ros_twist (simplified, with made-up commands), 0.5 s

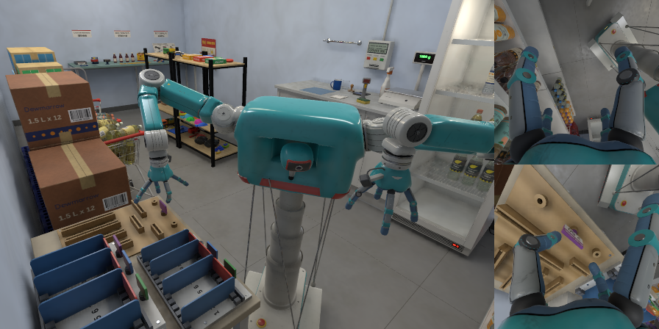R 268 -433 916, 0 0 -100, 55 84 0, 63, tips 0 -38 123, 96 0 108, 0 38 123, -96 0 108. L 388 251 1091, 0 0 -100, 0 -100 0, 126, tips 0 73 123, 73 0 123, 0 -73 123, -73 0 123. Base. Camera 1020 93 1485, -86 -24 -45, -29 96 3

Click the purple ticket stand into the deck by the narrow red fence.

right_twist: {linear: {x: -0.010, y: -0.014, z: -0.013}, angular: {x: 0.00, y: 0.00, z: 0.00}}
right_gripper: {position: 0.063}
right_thumb: {thumb_x: 0.000, thumb_y: 0.000, thumb_z: 0.000}
right_index: {index_x: 0.000, index_y: 0.000, index_z: 0.000}
right_middle: {middle_x: 0.000, middle_y: 0.000, middle_z: 0.000}
right_ring: {ring_x: 0.000, ring_y: 0.000, ring_z: 0.000}
left_twist: {linear: {x: 0.000, y: 0.000, z: 0.000}, angular: {x: 0.00, y: 0.00, z: 0.00}}
left_gripper: {position: 0.126}
left_thumb: {thumb_x: 0.000, thumb_y: 0.000, thumb_z: 0.000}
left_index: {index_x: 0.000, index_y: 0.000, index_z: 0.000}
left_middle: {middle_x: 0.000, middle_y: 0.000, middle_z: 0.000}
left_ring: {ring_x: 0.000, ring_y: 0.000, ring_z: 0.000}
cmd_vel: {linear: {x: 0.000, y: 0.000}, angular: {z: 0.000}}
